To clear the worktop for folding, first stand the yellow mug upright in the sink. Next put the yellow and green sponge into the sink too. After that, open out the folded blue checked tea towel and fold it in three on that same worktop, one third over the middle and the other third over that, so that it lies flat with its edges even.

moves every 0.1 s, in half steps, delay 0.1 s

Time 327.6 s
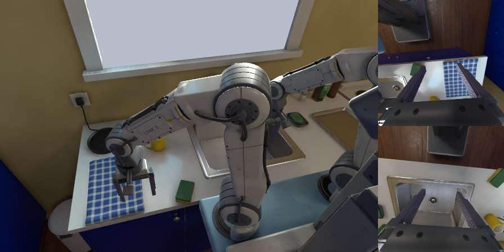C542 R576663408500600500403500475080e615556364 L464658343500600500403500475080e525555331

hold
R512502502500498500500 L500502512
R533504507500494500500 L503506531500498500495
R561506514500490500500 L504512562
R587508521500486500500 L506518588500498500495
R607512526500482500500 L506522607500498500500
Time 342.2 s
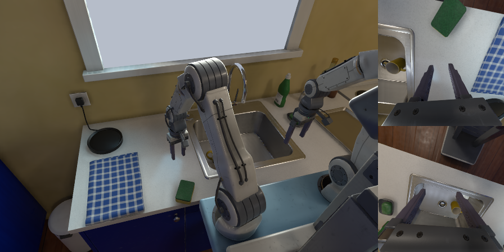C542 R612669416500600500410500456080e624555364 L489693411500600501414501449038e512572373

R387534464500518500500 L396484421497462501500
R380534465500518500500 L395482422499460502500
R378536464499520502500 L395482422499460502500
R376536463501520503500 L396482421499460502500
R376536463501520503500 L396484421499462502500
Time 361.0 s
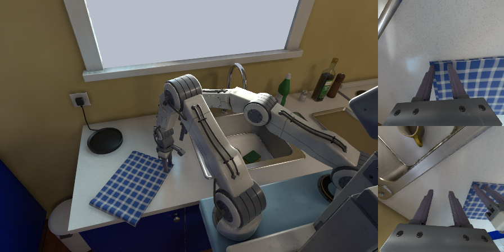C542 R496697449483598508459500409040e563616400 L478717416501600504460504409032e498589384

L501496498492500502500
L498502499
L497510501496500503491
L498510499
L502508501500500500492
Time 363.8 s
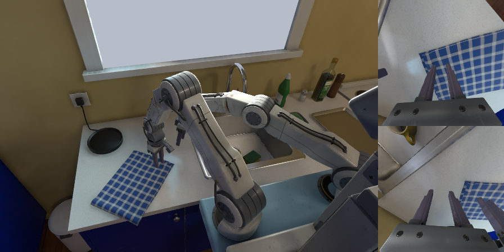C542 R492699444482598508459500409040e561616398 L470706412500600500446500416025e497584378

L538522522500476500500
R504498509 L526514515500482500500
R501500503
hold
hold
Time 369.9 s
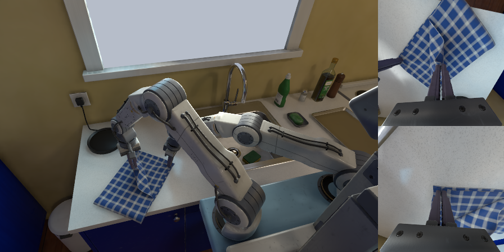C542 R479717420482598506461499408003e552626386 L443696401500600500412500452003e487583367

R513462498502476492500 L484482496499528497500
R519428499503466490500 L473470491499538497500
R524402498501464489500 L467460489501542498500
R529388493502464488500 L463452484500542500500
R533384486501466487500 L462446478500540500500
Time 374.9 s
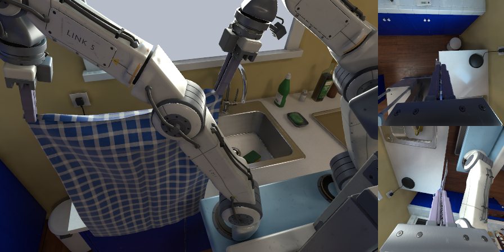C542 R520578366475597503528510404002e594560356 L420579341468595502471488595003e498564333

R481550574502504488500 L481550574502506488500
R474516603505508503500 L474516603506508506500
R471496617508508511500 L471496617510510515500
R470492623510506515500 L470492623512508520500
R469496625514506517500 L469496625514508520500
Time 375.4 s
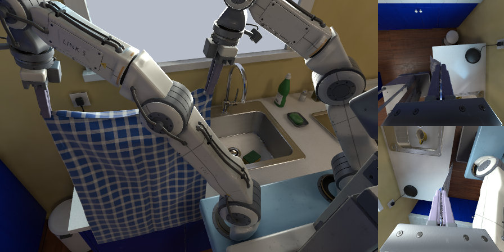C542 R515586385480598505525510404002e586565363 L415586359471596507476486596003e491568339

R469508625514504515500 L469508625515506518500
R470520623514504515500 L468520622514504515500
R469536620512502511500 L467536619513504510500
R472546615511502509500 L471544617512504507500
R472556611510502506500 L471554612511504504500
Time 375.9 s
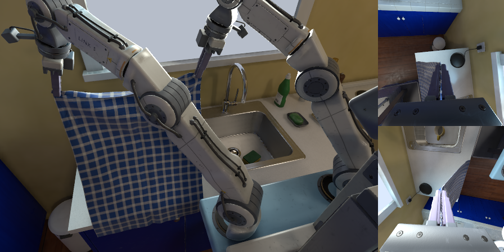C542 R508591412470594515520521404002e581571373 L408591386462591517481474595003e489572349

R471564608510502503500 L471564608511502504500
R474572603510502503500 L474572603510502503500
R475578598508502502500 L475580598508502502500
R477588590507502499500 L477588590507502499500
R479596582504502497500 L477596581504502497500
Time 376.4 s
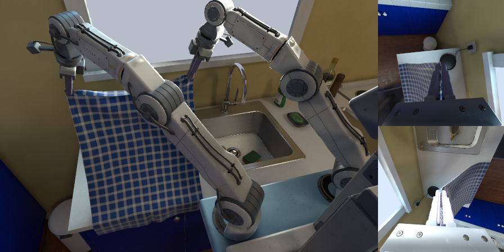C542 R502606435469593521519528406002e577578383 L402606409460589524484467593003e485579359

R482604568501500494500 L482604568501502494500
R486612554498500492500 L486612554499502493500
R489618540494500490500 L489618540497500489500
R492624526492500486500 L494622527493500487500
R497626517490500485500 L496626519492498486500
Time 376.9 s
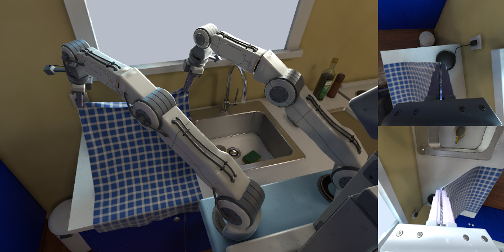C542 R499630448474594520520526405002e572589392 L399630422466591524482469593003e480590366

R499628511490500485500 L497628510492498486500
R500626504489500487500 L498628503492500486500
R500626500491500488500 L500626500492500486500
R500620500491500488500 L501618498491500488500
R502608497492500489500 L502606497492500489500
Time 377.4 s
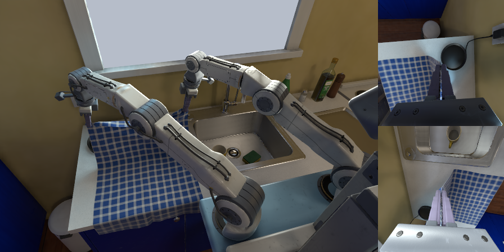C542 R498659450484598513522516404002e567602397 L398659424476595518479477595003e475602371

R501588494493500492500 L501588494493502492500
R502568488494500494500 L502570488495502493500
R508552474494500494500 L506552473493500492500
R512544458493500492500 L509544459491498488500
R517548441491498488500 L515550442486498483500
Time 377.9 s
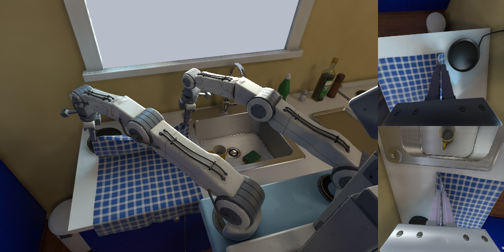C542 R499676447490599507523509403002e564610398 L399676421483598512478484596003e471611372

R521558429488498484500 L517558429486498480500
R521568427488498484500 L517568425486498480500
R519572430489498487500 L518572427487498481500
R518576435492498489500 L518578435488498484500
R517580441493498492500 L515580440490498485500
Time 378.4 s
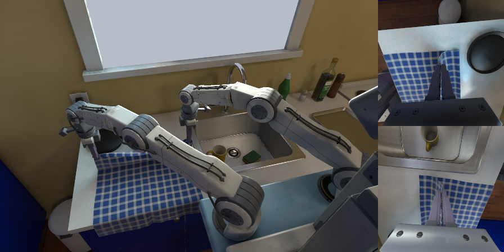C542 R503690432501600499525499403002e562606394 L403690406496600502475497597003e468614369

R514580446495498493500 L514578446492498489500
R514576451495498493500 L512576450494498490500
R512564458 L512566458495500493500
R510550466497500496500 L509552468497500494500
R505530480 L505530480
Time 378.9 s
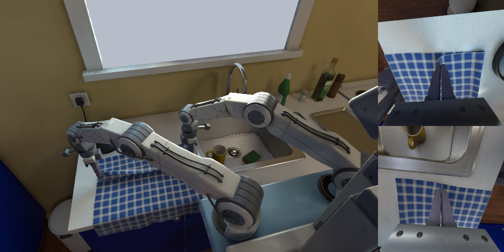C542 R506706421506600496526495404002e559609391 L405706395505600497474504596003e465619365

R502514492498500499500
L501502498
hold
hold
hold
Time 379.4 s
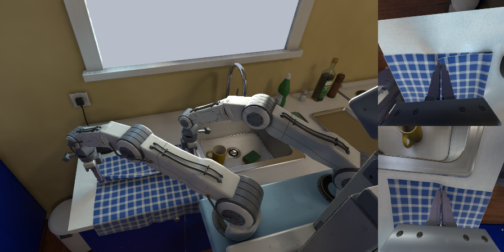C542 R507709419507600495526494404002e558610390 L406709393506600497474505596003e464620364

hold
hold
hold
R500510491501500503500 L500508488501500503500
R498518483504502505500 L498518476503502504500
R498526476503502506500 L496526463503502504500
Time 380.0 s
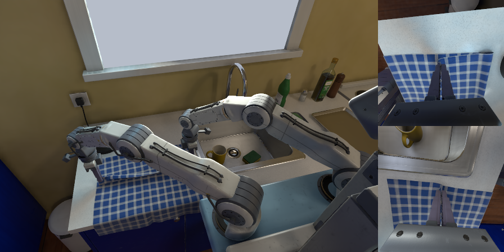C542 R507710419506600495526494404002e558610390 L406710392505600497474504596003e464620364

R497528473503502506500 L495530460503500504500
R497530473503500506500 L496530463502500505500
R498526476503500506516 L496526466502500505516
R501518478 L499516469
R504508477501502503505 L502508471501502503517
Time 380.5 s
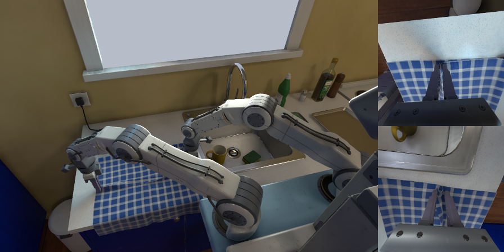C542 R506716413501600498525498403018e557608387 L405716384502600499474502597019e463617360

R507502472501502503500 L507502472501502503500
R509498468501502503500 L509500468
R509498464 L509496464499502502500
R511496460499502502500 L511494460499502502497
R511484451 L513482452496500503500
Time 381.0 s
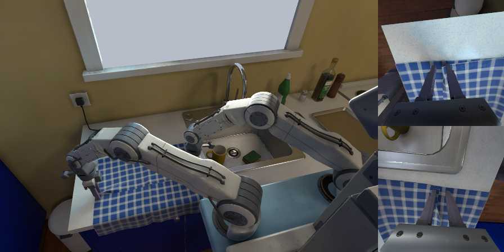C542 R507716406500600499524499403024e557604384 L406716378500600499476501597023e463612357

R515472442497500501495 L516472443497500501497
R517468425497498498500 L520468428496498500500
R522474409495498497497 L526474418497498498500
R522484400496496495500 L528486413496496495500
R519494401495496497500 L529494415496498495500
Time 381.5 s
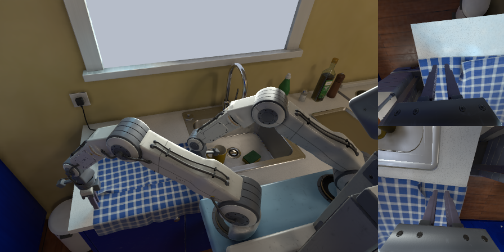C542 R511711391500600497525497403017e559596377 L410711363500600497475503597019e465602350

R518498416495498497500 L523498430495500497500
R513500436495502497500 L518500448495502497497
R509500464 L510500469
hold
L502500497
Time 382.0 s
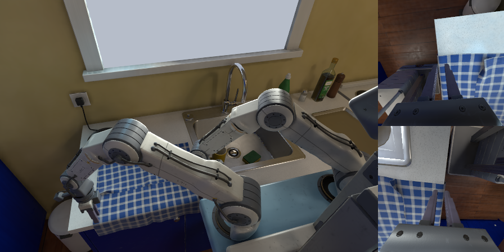C542 R514711376502600494525494403017e559591368 L415711350502600494475507597019e465597343

hold
R500500500
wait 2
R504516489499500502500 L498510492499500502500
R509532480 L494520483
R510542478 L492528477
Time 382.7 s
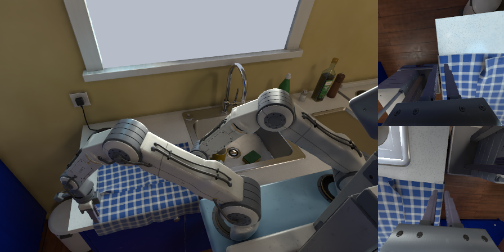C542 R514711375502600493525493403017e559592368 L414711350502600493475507597016e465597343

R506538485 L492528477
R504524493 L495528484
R500512500500500500511 L497524494500500500513
R498506515 L495516513
R492506535500500500519 L490508534502500501519
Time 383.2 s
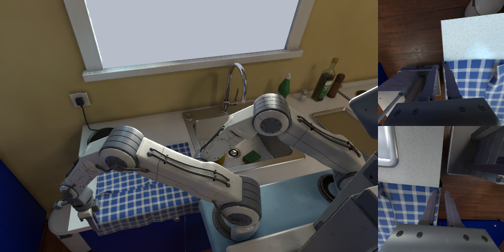C542 R515718372501600493525493403028e557595367 L413717346502600493475507597029e463601341

R487506555 L487506552
R485506567502500501520 L485506563502500501519
R484506574 L484506569
R483506575503500499512 L485506572500500500513
R485506567 L486506566
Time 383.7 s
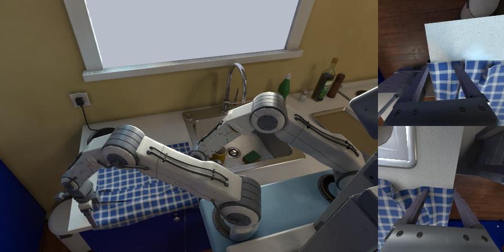C542 R513717383500600495525495403066e557597373 L410717356500600495475505597066e462604346

R486506557 L489506556501500498500
R493506537 L494506536
hold
hold
hold
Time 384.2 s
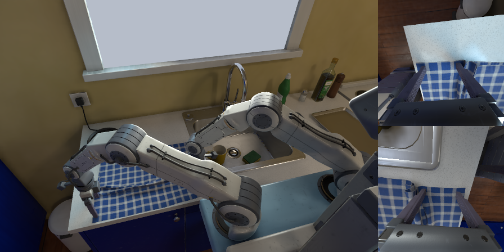C542 R510717394501600496525496403078e557601378 L408717366501600496475504597079e462609351

hold
hold
R503508502503500499500 L502508501503500502500
R503508502508500502500 L502508501508500502500
R504506500512500502500 L503506499512500502500
R502502497514500503468 L504502497514500503468
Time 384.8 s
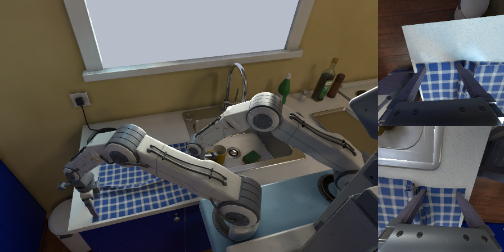C542 R510718394499600500525500403078e556600377 L407718367499600500475500597079e462608351

R506502485512500502500 L506502485512500502500
R508502470510500503460 L509504471510500503460
R511504460508500502468 L511506460508500502467
R511506460 L514506459
R509506471495500497500 L509506471495500497500
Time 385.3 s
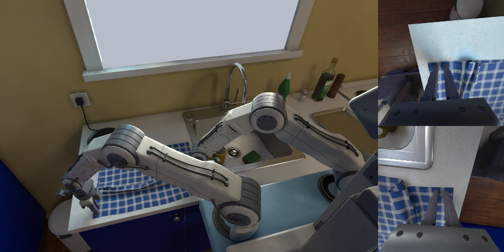C542 R511718389497600507525508403014e557597372 L409718362497600507475492597014e462604346

R507508483482500495500 L507508483482500495500
R503508495479502493500 L503508495479500493500
R502506497481500494534 L504506497481500494539
R505504482 L504504489
R509504473496500500500 L507504483496500500500
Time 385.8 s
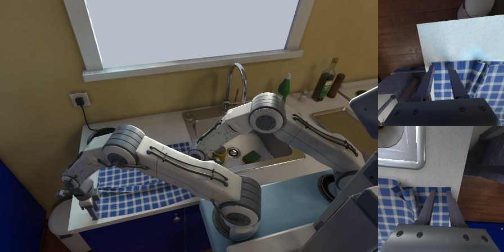C542 R512718386501600497525497403043e556598373 L410718358500600497475503597049e462605347

R509508475504500500500 L506508485504500500500
R506508485510500503484 L506508490511500501483
R503508495510500503500
L504506497504500500500
L503506499500500500497
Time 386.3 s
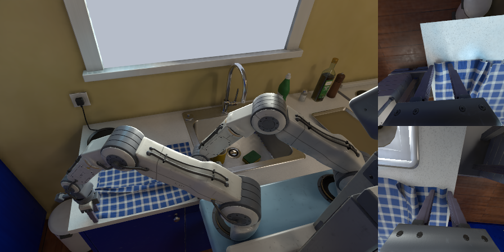C542 R513718382499600502525502403032e556596370 L410718356499600501475499597036e462604344

L503506499500500500500
hold
hold
hold
hold
L503506499498500499503
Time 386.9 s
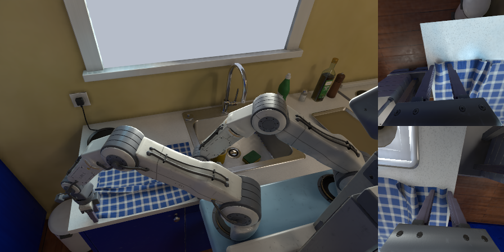C542 R513718382498600502525503403032e556596370 L410718357499600502475498597033e462603344

hold
L503506499498500499497
hold
hold
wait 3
L503506499498500499503
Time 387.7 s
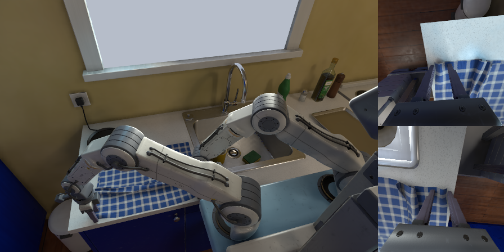C542 R513718382498600502525503403032e556596370 L410718356499600502475498597033e462603344

hold
hold
L502506501500500500497
hold
L502506501498500499496
hold
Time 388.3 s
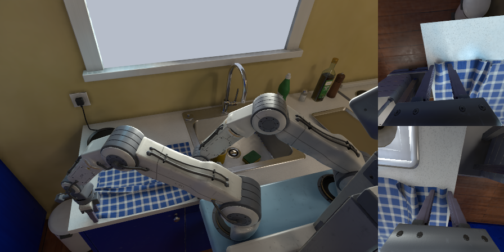C542 R513718382498600502525503403032e556596370 L410718356498600502475498597033e462603344

L503506499498500499503
hold
hold
hold
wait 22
R503506499498500499490 L503506499499500497490
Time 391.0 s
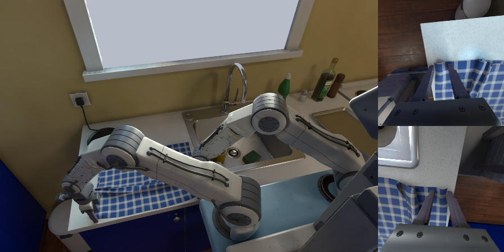C542 R513718382498600502525503403032e556596370 L410718356498600502475498597035e462603344

R503506499498500499490 L503506499499500497490
R504506500498500499490 L501506498498500499490
R503506499498500499490 L503506499498500499490
R503506499499500497493 L503506499498500499492
R501506498499500497494 L503506499500500500492
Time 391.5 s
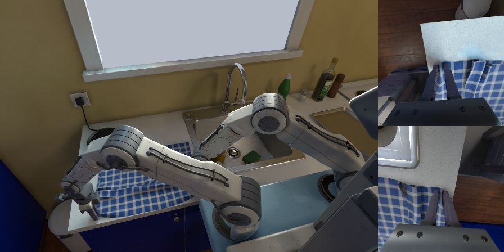C542 R513718383498600502525502403004e557596370 L410718356499600502475498597008e462603344

R501506498498500499495
hold
hold
hold
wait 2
R511496485498502499500 L517496486500502488500
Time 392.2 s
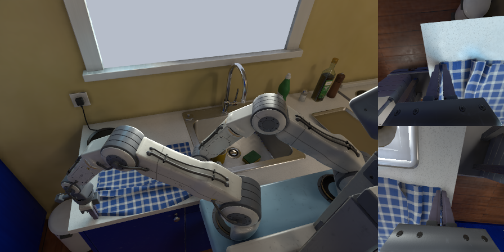C542 R513718382499600501525502403002e556596370 L410718356498600502475498597007e462603344

R520486468496504500500 L531484469499502477500
R531472442492502498500 L546472443500500468495
R537464422491500495500 L552464424502498464500
R540470405490496490500 L550470407503494467500
R540482396491494488500 L539482398505492471500
